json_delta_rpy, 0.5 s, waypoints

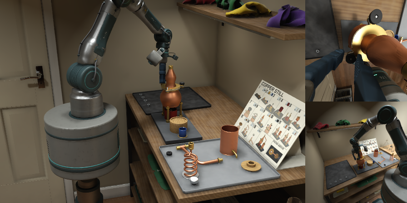R 465 221 229, -7 -16 -99, -33 -93 17, 34. Base. Camera -52 -1567 825, 23 90 -36, 97 -26 -2

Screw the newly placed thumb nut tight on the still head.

{"arm": {"position": {"x": 10.9, "y": 0.6, "z": 0.0}, "rotation": {"roll": -0.1, "pitch": -0.2, "yaw": 42.9}}, "base": {"forward": 0.0, "left": -0.2, "turn_left": 0.0}}
